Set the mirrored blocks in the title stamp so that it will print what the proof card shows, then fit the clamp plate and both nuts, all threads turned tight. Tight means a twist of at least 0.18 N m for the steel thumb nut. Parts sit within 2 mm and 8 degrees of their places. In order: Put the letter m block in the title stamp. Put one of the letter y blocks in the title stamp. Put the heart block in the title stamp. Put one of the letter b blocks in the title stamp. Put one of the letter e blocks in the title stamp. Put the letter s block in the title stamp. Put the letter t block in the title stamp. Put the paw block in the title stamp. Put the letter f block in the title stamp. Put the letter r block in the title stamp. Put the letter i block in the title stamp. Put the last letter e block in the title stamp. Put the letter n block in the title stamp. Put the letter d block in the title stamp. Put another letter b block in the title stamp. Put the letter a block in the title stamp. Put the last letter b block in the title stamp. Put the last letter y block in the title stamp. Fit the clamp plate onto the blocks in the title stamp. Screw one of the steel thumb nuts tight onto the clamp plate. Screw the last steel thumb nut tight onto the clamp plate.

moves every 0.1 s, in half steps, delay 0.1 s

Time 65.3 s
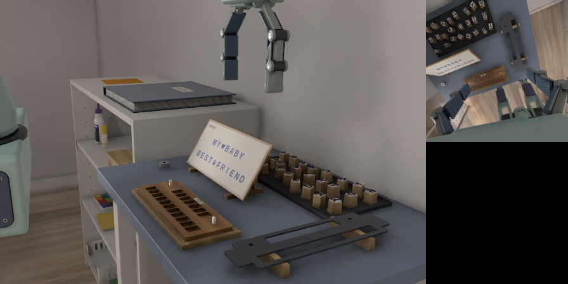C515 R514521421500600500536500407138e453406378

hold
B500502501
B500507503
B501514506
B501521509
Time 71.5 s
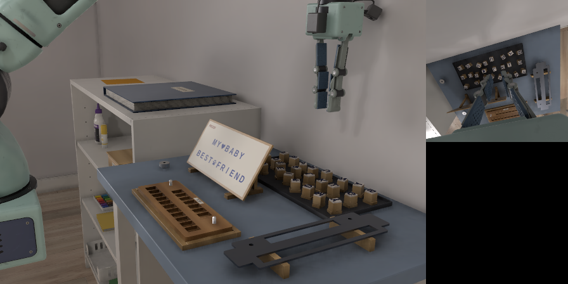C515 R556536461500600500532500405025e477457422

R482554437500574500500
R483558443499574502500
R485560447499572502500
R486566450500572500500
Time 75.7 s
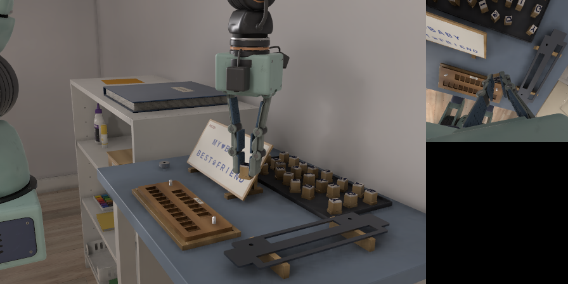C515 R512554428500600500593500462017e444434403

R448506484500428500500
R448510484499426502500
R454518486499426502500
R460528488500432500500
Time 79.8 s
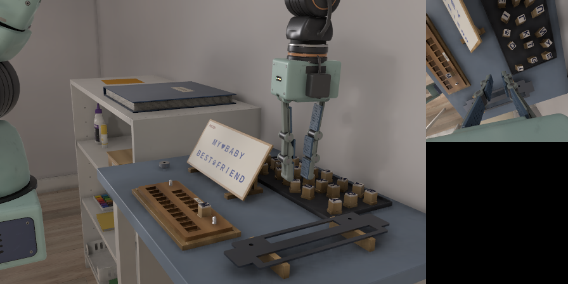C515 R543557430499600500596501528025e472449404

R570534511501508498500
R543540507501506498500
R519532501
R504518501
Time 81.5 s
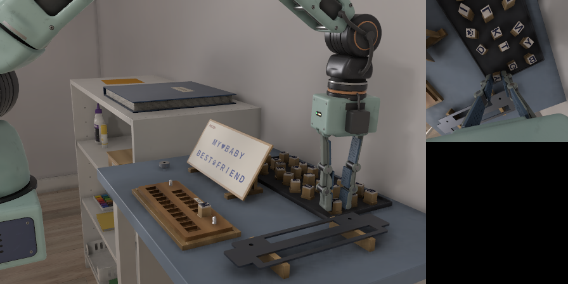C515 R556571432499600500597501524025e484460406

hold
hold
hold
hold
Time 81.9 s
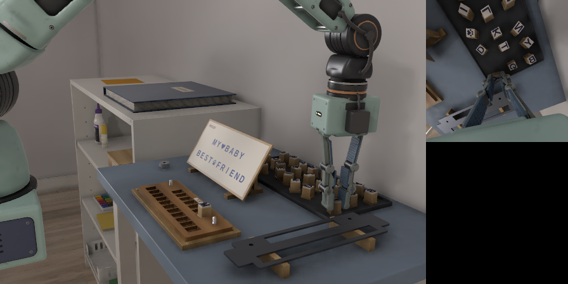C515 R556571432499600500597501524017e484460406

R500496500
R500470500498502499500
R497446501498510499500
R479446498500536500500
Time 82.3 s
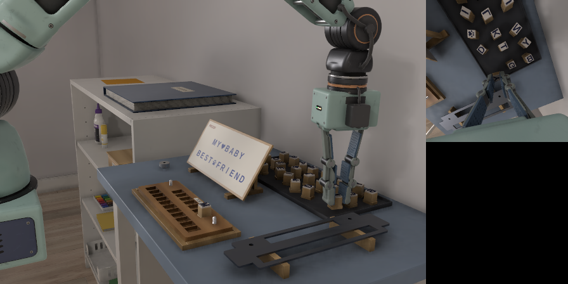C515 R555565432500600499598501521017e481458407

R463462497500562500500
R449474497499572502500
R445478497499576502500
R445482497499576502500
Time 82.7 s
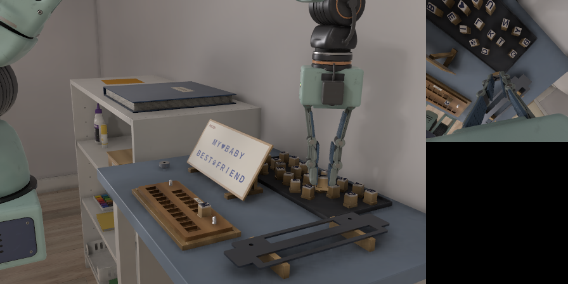C515 R546559431500600500595500470017e471449409

R445486497499574502500
R442488497499576502500
R442490497500576500500
R443490496500576500500
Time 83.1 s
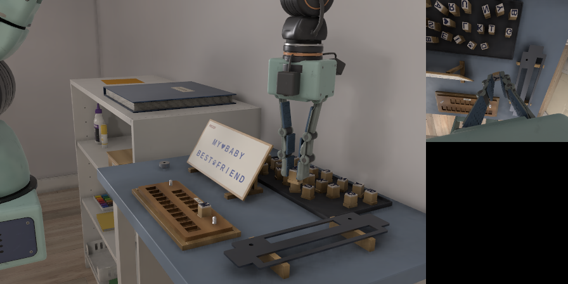C515 R533556431500600500565500424017e460442411

R443492496499576502500
R443494498499576502500
R442494497499576502500
R443496496499576502500
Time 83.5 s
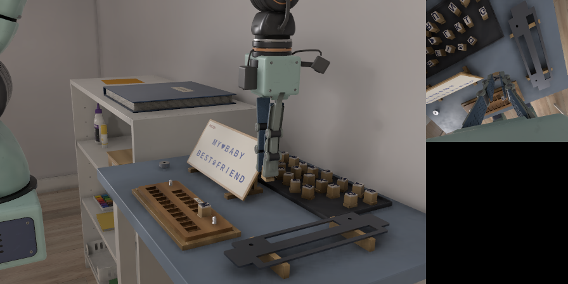C515 R521555430500600500513500401017e450437411

R443498496500574500500
R442500497500576500500
R440502496499576502500
R443506496499576502500
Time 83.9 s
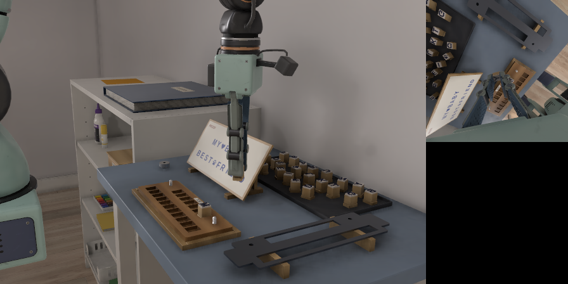C515 R508555429500600500458500409017e440434409

R443510496499576502500
R446516498500576500500
R453526498500572500500
R468542498500550500500
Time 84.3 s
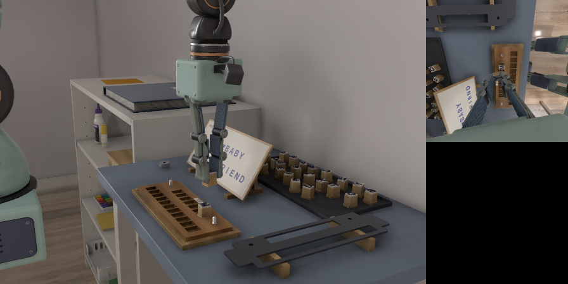C515 R497558428500600500416500445017e433432407

R484552499499524502500
R496542499499508502500
R500524500
R500508500
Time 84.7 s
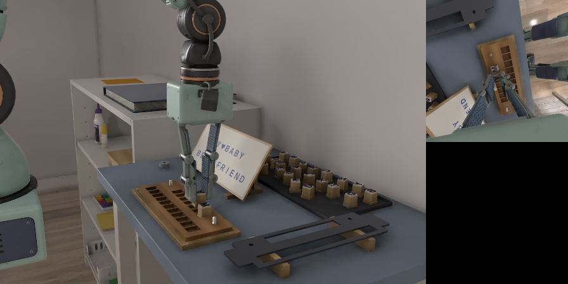C515 R495567428499600499411499455017e438433411

hold
R500500500
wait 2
R500504500
R499506502
R499508502
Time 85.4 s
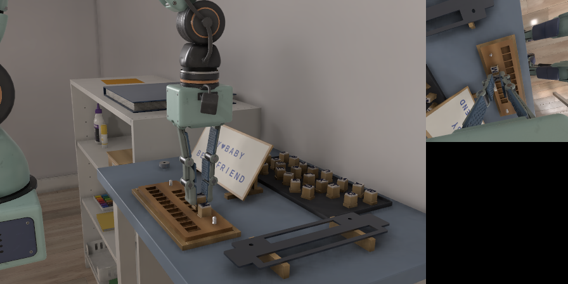C515 R495568428499600499411499455017e439434411

R500508500
R502508501
R500508500
R500506500
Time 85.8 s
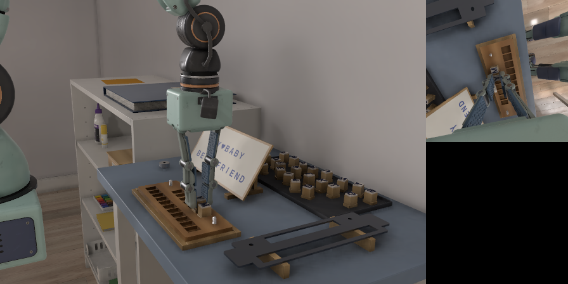C515 R495570428499600499411499455017e440434412

hold
hold
R500500500501502498510
R500500500501502498508
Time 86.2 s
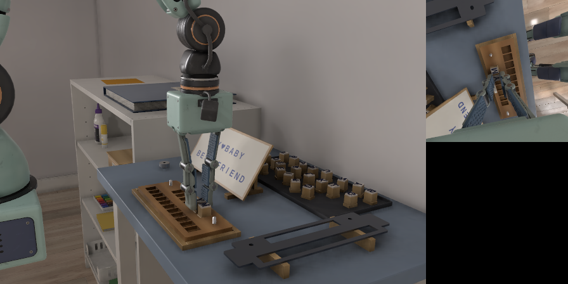C515 R495570428499600500411499455017e440434412

R498500499500500500500
hold
R500496500500498500500
R503468502500492500500
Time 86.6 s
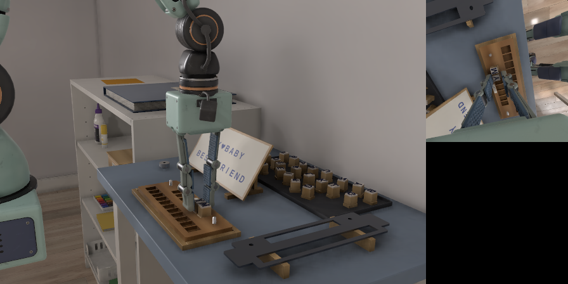C515 R494570428500600500411500455025e440434412

R509436508500482500500
R523420523500466500500
R541422539500452500500
R557436552499446502500
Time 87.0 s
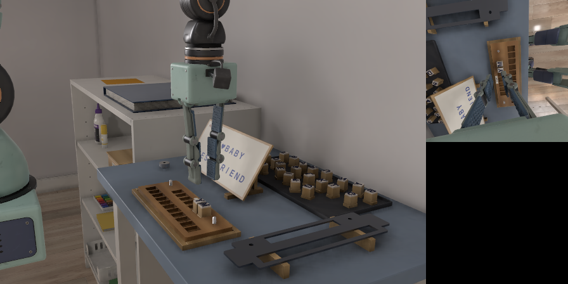C515 R499554433500600500424500435025e434432408

R564448562499446502500
R572462569502446501500
R575472572502446501500
R575482572500446500500
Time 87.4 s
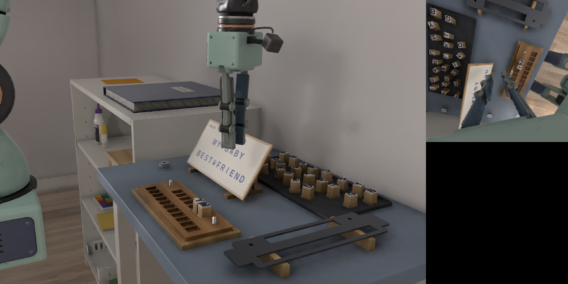C515 R514545447499600499455499411025e444436415

R577490573501446498500e568534531
R577500573503446499500
R577508573503446499500
R573522570501448498500
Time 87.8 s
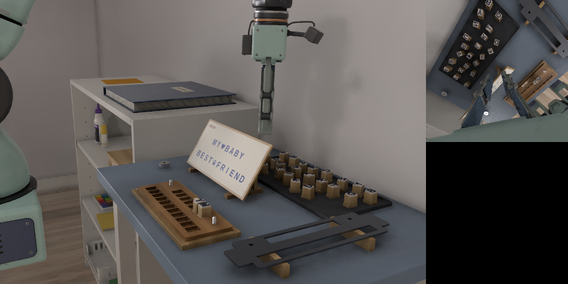C515 R530544463499600499495499400025e459445423

R568534567501448498500
R563554561501446498500
R553570550501450498500
R534574532503460499500
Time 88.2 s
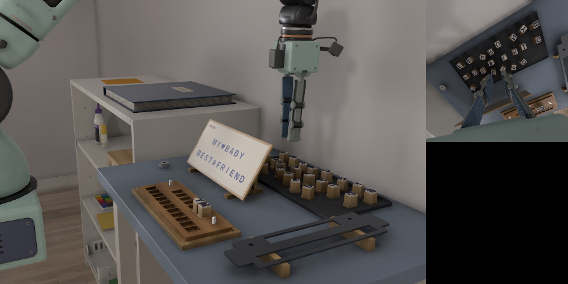C515 R543555476499600498533499406025e474459431

R516566516504470498500
R504546505502484497500
R500524500
R500508500
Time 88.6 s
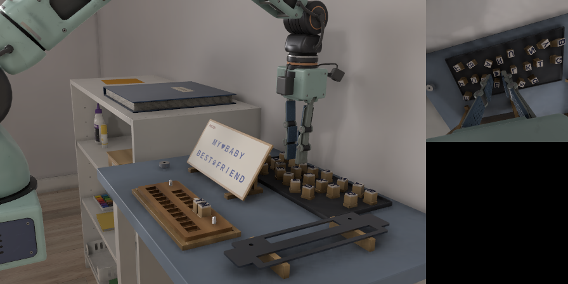C515 R546565478499600499546500411025e478464433

R501502498500500500500
hold
hold
R502512501500506500500
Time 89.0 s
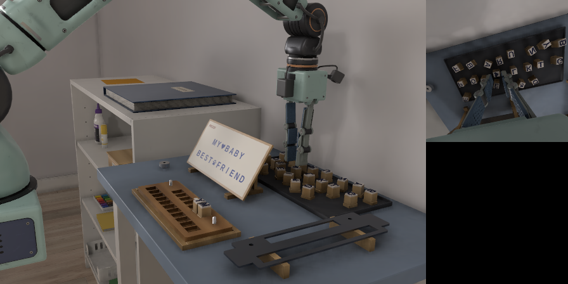C515 R546565478499600499546500411025e479464433

R502522504500510500500
R501526503
R500522500
R500516500
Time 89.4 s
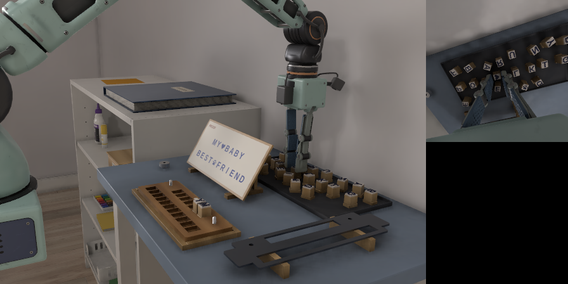C515 R546570478499600499542500409025e480466434

R500510500500500500484
hold
hold
hold
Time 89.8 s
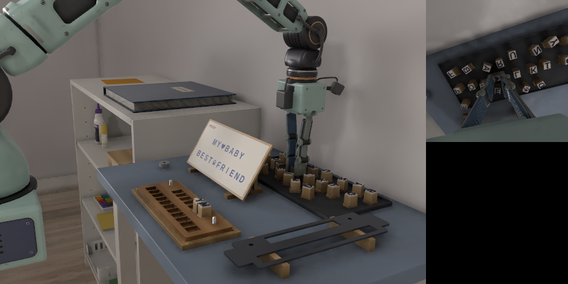C515 R546571478499600499542500409017e480467434

R500494500
R500464500500504500500
R498430499500512500500
R488406489500530500500
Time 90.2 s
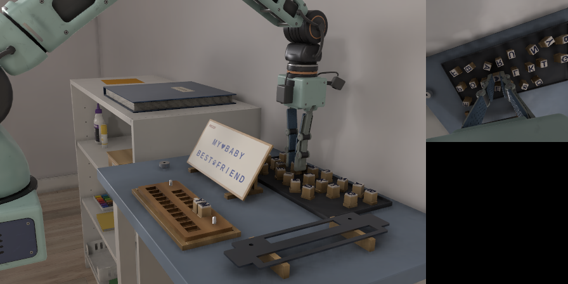C515 R546564478499600499539500408017e478464433

R474402478500546500500
R455414463500554500500
R438432449499554502500
R427452437499556502500
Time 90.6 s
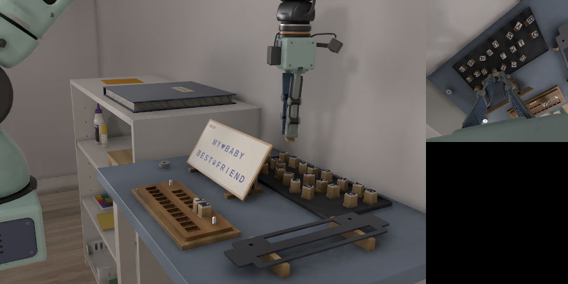C515 R537546470500600500502500400017e465450427

R420470432499556502500
R417488430497554501500
R413500428499554502500
R413512428499556502500
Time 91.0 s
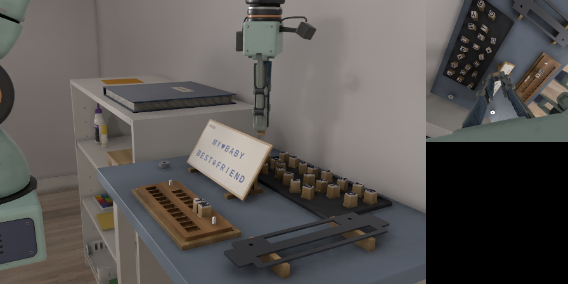C515 R519542455501600500462500408017e448438418

R417520430498556503500
R418530431498556503500
R422540433499554502500
R427554440499554502500
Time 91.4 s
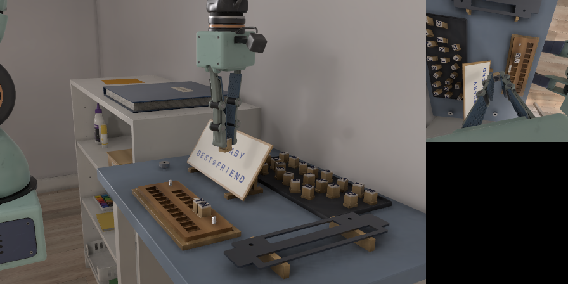C515 R502549440500600500428500431017e434433409

R438568449499552502500
R460574466497538501500
R481572482498522499500
R494552494
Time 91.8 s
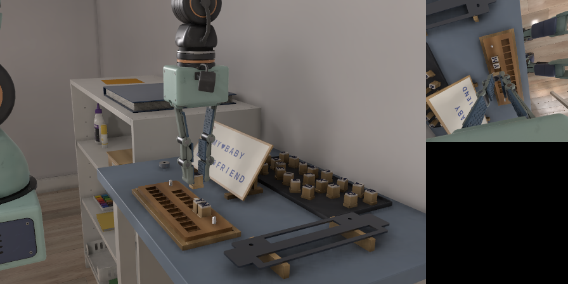C515 R492564432500600500411499455017e435433409

R500526500500502500500
R500508500
R500502500
hold
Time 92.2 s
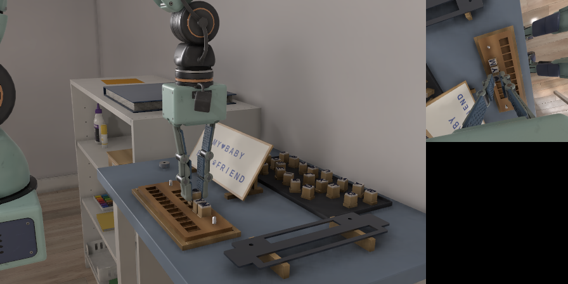C515 R492568432500600500410499455017e437434411

hold
R500502500
R499506502
R499508502
R500508500
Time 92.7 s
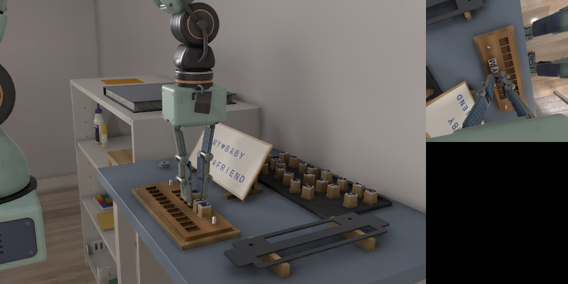C515 R492569432499600500411499455017e438434412

R500508500
R500508500
R500506500
hold
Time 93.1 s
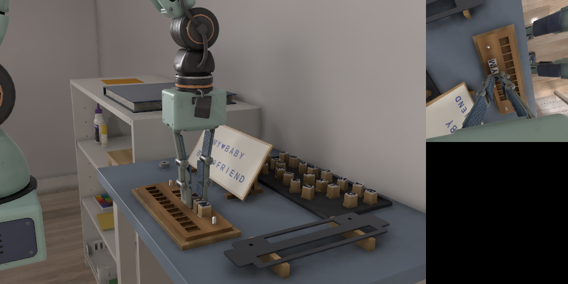C515 R492570432500600500411499455017e439434412

hold
hold
R500500500500500500510
R500500500500500500508
hold
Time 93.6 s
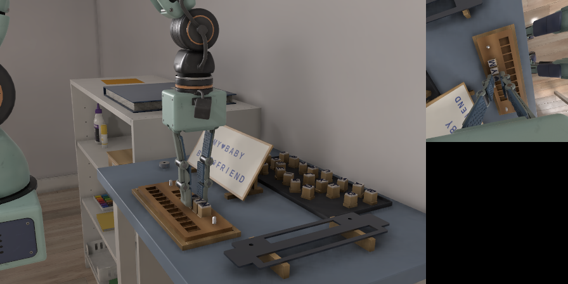C515 R492570432499600500411499455025e439434412

hold
R502480504500494500500
R504448508500482500500
R514424522500466500500
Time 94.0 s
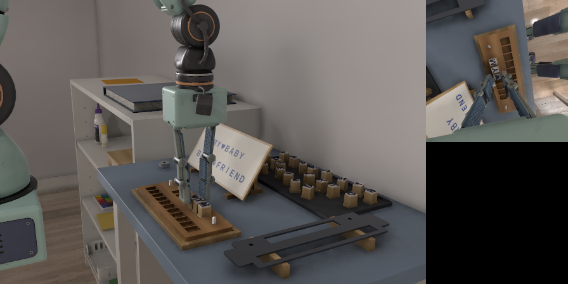C515 R493565433500600500413499450025e436433410

R532420543500450500500
R546428564501440503500
R554440574501436503500
R558452582500434500500
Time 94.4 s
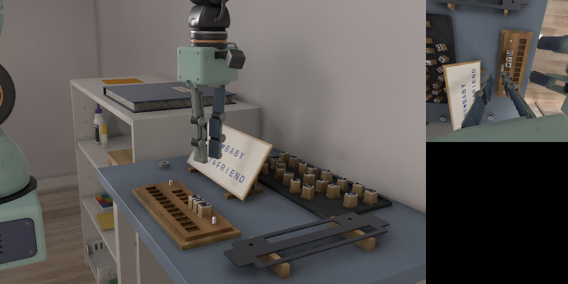C515 R501549445499600500441499419025e436433411

R561464586500436500500
R563476590502436501500
R566486592503436499500
R564500588503436499500
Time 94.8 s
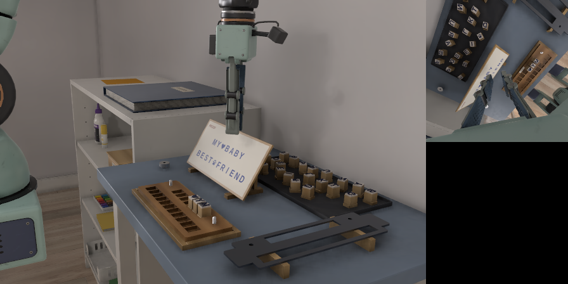C515 R514543464499600499485499401025e448439421

R562518587501436498500
R556542578501438498500
R547566567503438499500
R534580547503442499500
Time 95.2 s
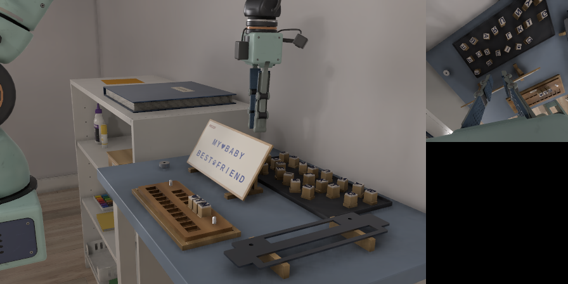C515 R526551481499600499532499405025e463450431

R518582527503452499500
R507564512502468497500
R501538503
R500518500501498498500
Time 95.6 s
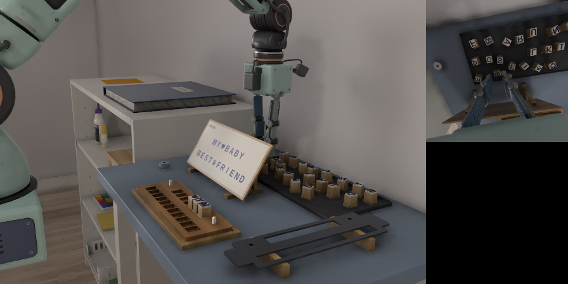C515 R529564485500600499555500416025e469456434

hold
hold
hold
hold
R500512500
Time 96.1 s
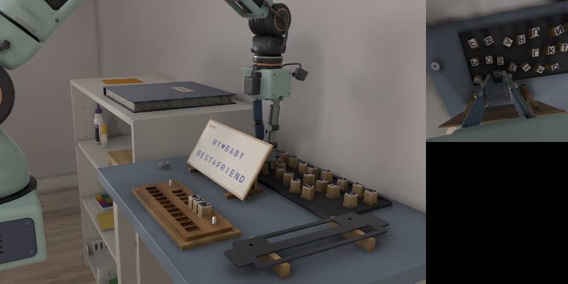C515 R529565485500600499554500416025e470457434

R500522500
R500526500
R500524500
R500516500
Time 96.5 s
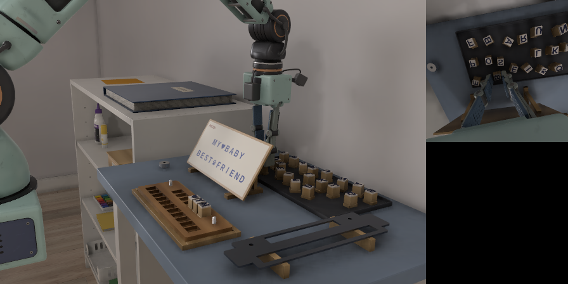C515 R529570485500600499554500416025e471458436

R500508500500500500484
R500502500
hold
hold
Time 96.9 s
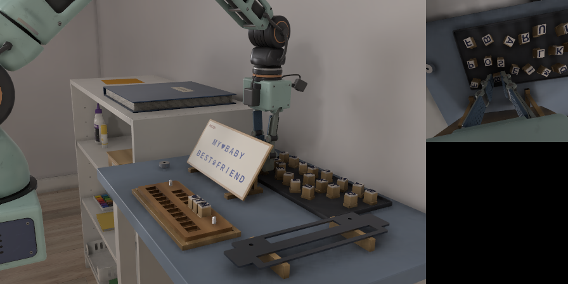C515 R529571485500600499554500416017e471459436

R500494500
R501464498500494500500
R499430497500482500500
R494406487500458500500
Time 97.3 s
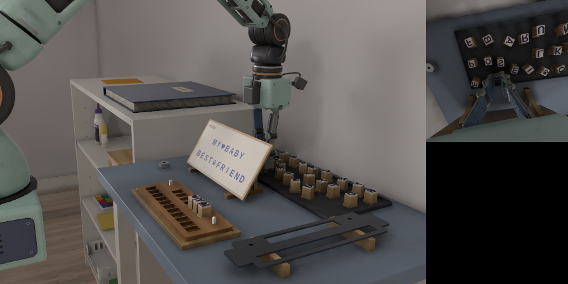C515 R529566485500600499557500418017e469456434

R486402474500438500500
R474408452501430503500
R466424432501432503500
R460446416499438502500
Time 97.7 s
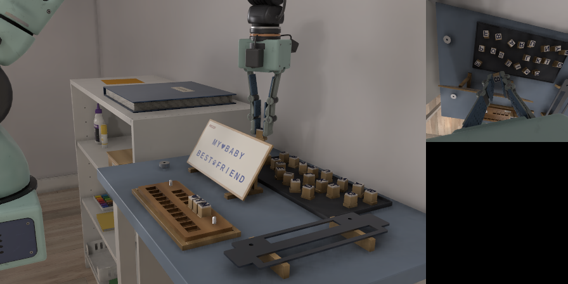C515 R525546477500600500587500451017e461445422

R454462407499442502500
R450480402499448502500
R449492399499452502500
R448504398499456502500
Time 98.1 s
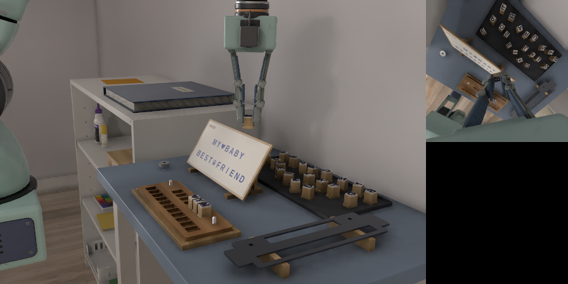C515 R515539456500600500600500491017e446436409

R451512400499462502500
R451522400499464502500
R452528403500466500500
R452536403500468500500
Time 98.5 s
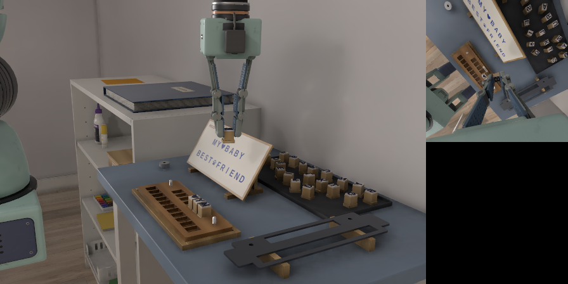C515 R505543435500600500598500520017e432432403

R454544407499472502500
R458556415499476502500
R462568424497478501500
R474574449498484499500
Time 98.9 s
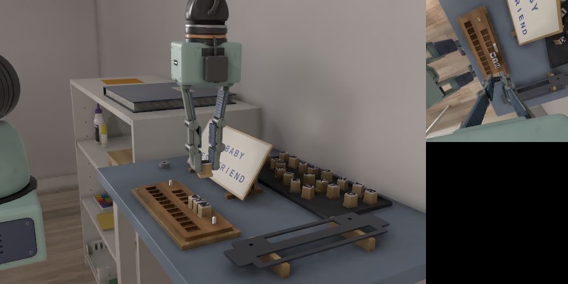C515 R495554415499600501592500539017e428431400

R486574474498490499500
R496552492
R498528499
R500510500500500500500
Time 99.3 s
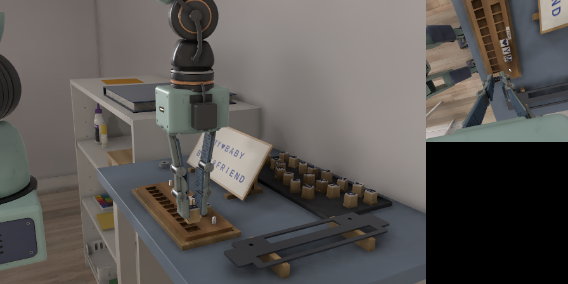C515 R493567410499600500589501545017e435432400

hold
hold
hold
R500502500
R500506500
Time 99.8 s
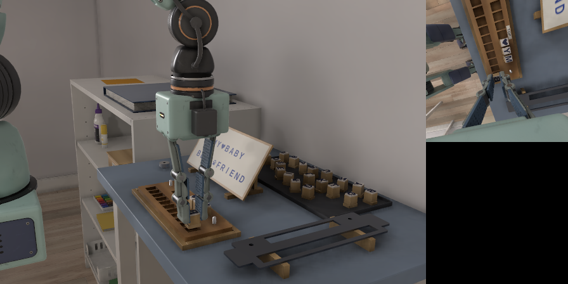C515 R493568410500600500589500545017e436432400

R500508500
R500508500
R500508500
R500508500
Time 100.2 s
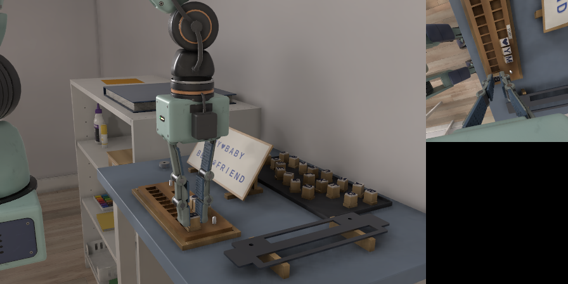C515 R493569410499600500589501545017e438433400

hold
hold
hold
R500500500500500500510
